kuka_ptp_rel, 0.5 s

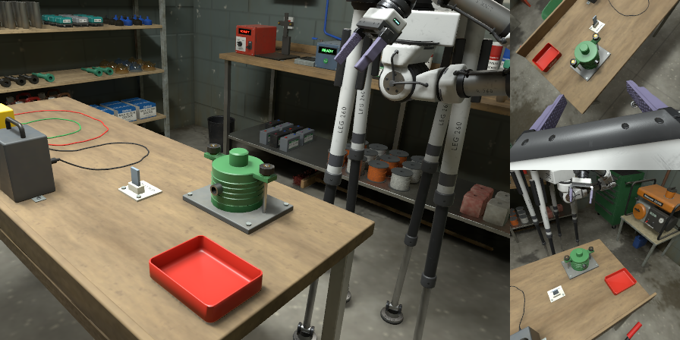R joints -63 96 33 141 58 86 -30, 488 -115 322, 32 -50 -80, -86 -51 -3, 110. Torso joints 620. Base. Camera 1422 12 455, -86 -31 -40, -35 93 5

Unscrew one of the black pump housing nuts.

PTP_REL {A1 -0.06, A2 -0.11, A3 0.01, A4 -0.01, A5 0.00, A6 0.04, A7 0.10}
SET_base({forward 4.9, left -69.9, turn_left -0.03})
